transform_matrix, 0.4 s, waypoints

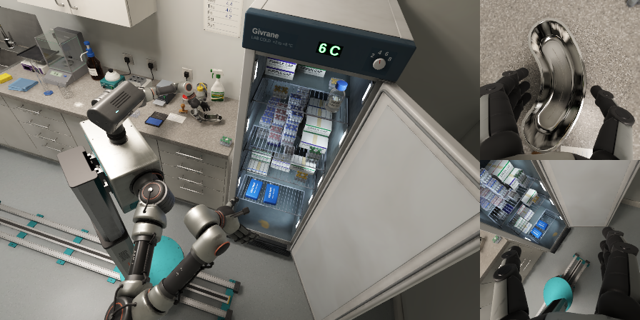R 278 -501 421, 74 1 -68, -23 -94 -26, 126, tips 0 -75 145, 23 74 147, 0 74 147, -23 74 147. L 709 461 62, 36 -34 -87, -80 -59 -10, 100, tips 0 61 145, 23 -57 146, 0 -57 146, -23 -57 146. Base. Camera -76 -822 1242, 46 49 -74, 79 -60 9
right matrix: 0.637 -0.229 0.736 0.278 -0.346 -0.938 0.008 -0.501 0.688 -0.260 -0.677 0.421; gripper: 0.126; thumb: 0.000 -0.075 0.145; index: 0.023 0.074 0.147; middle: 0.000 0.074 0.147; ring: -0.023 0.074 0.147
left matrix: 0.477 -0.802 0.360 0.709 -0.734 -0.589 -0.339 0.461 0.484 -0.103 -0.869 0.062; gripper: 0.100; thumb: 0.000 0.061 0.145; index: 0.023 -0.057 0.146; middle: 0.000 -0.057 0.146; ring: -0.023 -0.057 0.146
base: 0.000 0.000 0.000

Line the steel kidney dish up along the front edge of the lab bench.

right matrix: 0.637 -0.229 0.736 0.278 -0.346 -0.938 0.008 -0.501 0.689 -0.260 -0.677 0.421
left matrix: 0.476 -0.801 0.364 0.714 -0.735 -0.590 -0.336 0.456 0.483 -0.107 -0.869 0.033; gripper: 0.086; thumb: 0.000 0.055 0.145; index: 0.023 -0.047 0.146; middle: 0.000 -0.047 0.146; ring: -0.023 -0.047 0.146
